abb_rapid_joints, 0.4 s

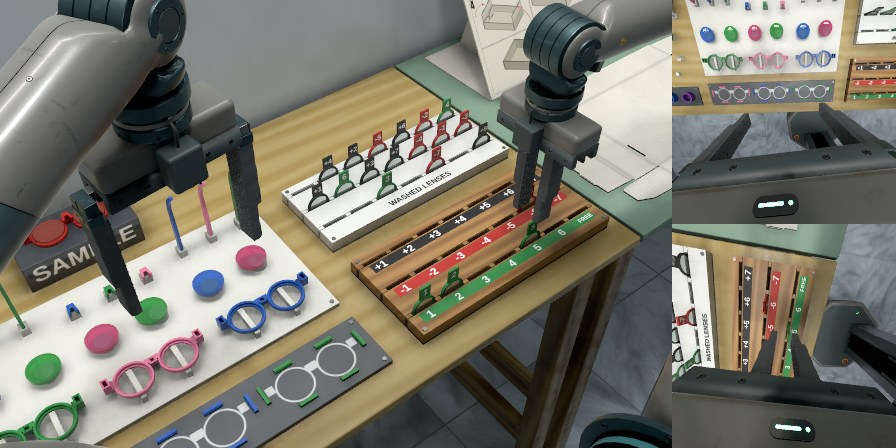R joints 90 53 -85 134 -87 93 -2, 444 -233 65, 0 0 -100, -99 11 0, 26. L joints 115 48 -87 111 114 -103 67, 511 247 264, 0 0 -100, 0 -100 0, 128. Torso joints 606. Base. Camera 49 437 771, 56 -45 -70, -66 -75 -5
T_ROB_R: MoveAbsJ [90.3,52.6,-85.4,133.5,-86.6,93.4,-2.4], vmax, fine, tool0;
T_ROB_R: g_MoveTo 26.1;
T_ROB_L: MoveAbsJ [115.2,47.6,-87.2,111.3,114.0,-103.3,67.0], vmax, fine, tool0;
T_ROB_L: g_MoveTo 128.0;
Set_torso [605.8];
Set_base [0.0,0.0,0.0];

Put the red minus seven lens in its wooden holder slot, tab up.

T_ROB_R: MoveAbsJ [92.6,48.6,-85.0,115.5,-85.5,95.5,-16.3], vmax, fine, tool0;
T_ROB_L: MoveAbsJ [115.2,47.6,-87.2,111.4,114.0,-103.2,67.0], vmax, fine, tool0;
Set_base [-0.2,0.0,0.0];
